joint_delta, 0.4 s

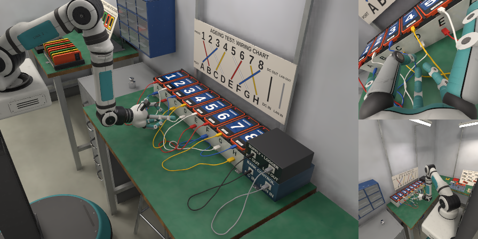R joints 33 58 126 148 73 -8, 578 -180 69, 94 0 -34, -33 -10 -94, 22, tips 0 -19 147, 113 -36 129, 11 15 147, -11 16 147, -112 -37 129. Torso joints 737. Base. Camera 35 -1236 861, 43 71 -57, 85 -52 -1

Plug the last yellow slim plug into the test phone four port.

R615387570323385584501t500500500i501500500m500500500r500501501l500500500 B500500500
